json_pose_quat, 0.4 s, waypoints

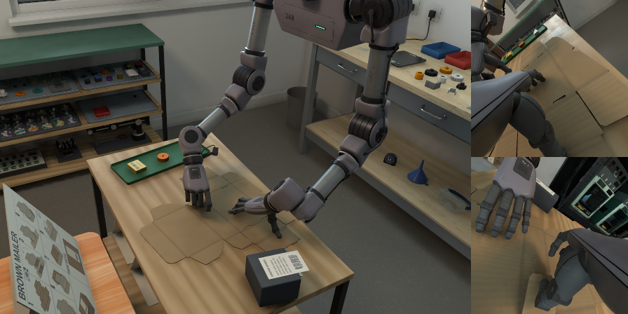R 428 -38 807, 6 11 -99, 43 89 13, 28, tips 18 17 108, 24 77 109, 5 44 75, -11 40 66, -27 38 60. L 313 113 776, 0 0 -100, -4 100 0, 96, tips 15 38 107, 29 -129 107, 5 -133 105, -19 -130 105, -45 -123 84. Base. Camera 1105 877 1742, -56 -63 -54, -77 64 4
{"right": {"position": [0.428, -0.038, 0.807], "rotation": [0.014, 0.221, 0.973, 0.062], "gripper": 0.028, "thumb": [0.018, 0.017, 0.108], "index": [0.024, 0.077, 0.109], "middle": [0.005, 0.044, 0.075], "ring": [-0.011, 0.040, 0.066], "little": [-0.027, 0.038, 0.060]}, "left": {"position": [0.313, 0.113, 0.776], "rotation": [0.002, -0.021, 1.000, -0.002], "gripper": 0.096, "thumb": [0.015, 0.038, 0.107], "index": [0.029, -0.129, 0.107], "middle": [0.005, -0.133, 0.105], "ring": [-0.019, -0.130, 0.105], "little": [-0.045, -0.123, 0.084]}, "base": [0.000, 0.000, 0.000]}

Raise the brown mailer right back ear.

{"right": {"position": [0.427, -0.033, 0.798], "rotation": [0.015, 0.221, 0.973, 0.062], "gripper": 0.029, "thumb": [0.016, 0.016, 0.108]}, "left": {"position": [0.309, 0.113, 0.765], "rotation": [-0.001, -0.019, 1.000, 0.000], "thumb": [0.014, 0.024, 0.115], "index": [0.029, -0.122, 0.112], "middle": [0.005, -0.128, 0.109], "little": [-0.045, -0.123, 0.085]}}
